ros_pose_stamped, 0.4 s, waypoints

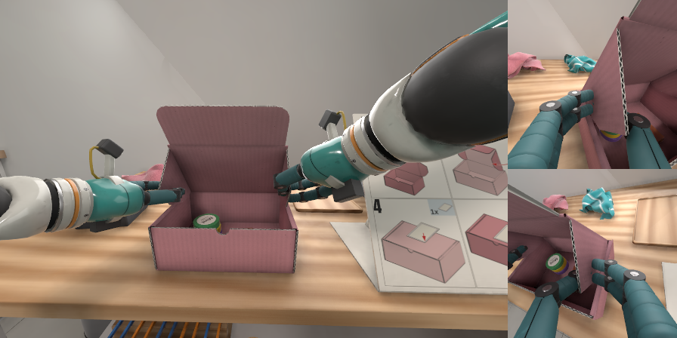R 500 -63 129, 70 37 -60, 30 -93 -22, 0, tips 0 -9 145, 12 6 146, -12 6 145. L 533 160 115, 89 -38 -27, -38 -92 6, 0, tips 0 9 145, 12 -5 146, -12 -5 145. Base. Head 0 15. Camera 201 0 251, 97 0 -26, 0 -100 0
right_pose: {position: {x: 0.4998, y: -0.0634, z: 0.1294}, orientation: {x: -0.890, y: -0.094, z: -0.413, w: 0.166}}
right_gripper: {position: 0.0000}
right_thumb: {thumb_x: 0.0000, thumb_y: -0.0092, thumb_z: 0.1454}
right_index: {index_x: 0.0115, index_y: 0.0063, index_z: 0.1460}
right_middle: {middle_x: -0.0115, middle_y: 0.0056, middle_z: 0.1453}
left_pose: {position: {x: 0.5329, y: 0.1601, z: 0.1147}, orientation: {x: 0.785, y: -0.135, z: 0.588, w: 0.140}}
left_gripper: {position: 0.0000}
left_thumb: {thumb_x: 0.0000, thumb_y: 0.0095, thumb_z: 0.1452}
left_index: {index_x: 0.0115, index_y: -0.0054, index_z: 0.1457}
left_middle: {middle_x: -0.0115, middle_y: -0.0050, middle_z: 0.1452}
base: {forward: 0.0000, left: 0.0000, turn_left: 0.000}
head: {pan: 0.001, tilt: 0.261}

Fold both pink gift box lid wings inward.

right_pose: {position: {x: 0.5002, y: -0.0609, z: 0.1273}, orientation: {x: -0.890, y: -0.100, z: -0.410, w: 0.171}}
right_thumb: {thumb_x: 0.0000, thumb_y: -0.0022, thumb_z: 0.1424}
right_index: {index_x: 0.0115, index_y: 0.0013, index_z: 0.1450}
right_middle: {middle_x: -0.0115, middle_y: 0.0016, middle_z: 0.1443}
left_pose: {position: {x: 0.5331, y: 0.1571, z: 0.1104}, orientation: {x: 0.779, y: -0.143, z: 0.593, w: 0.144}}
left_thumb: {thumb_x: 0.0000, thumb_y: -0.0155, thumb_z: 0.1292}
left_index: {index_x: 0.0115, index_y: 0.0144, index_z: 0.1353}
left_middle: {middle_x: -0.0115, middle_y: 0.0100, middle_z: 0.1382}
base: {forward: 0.0001, left: -0.0001, turn_left: 0.000}
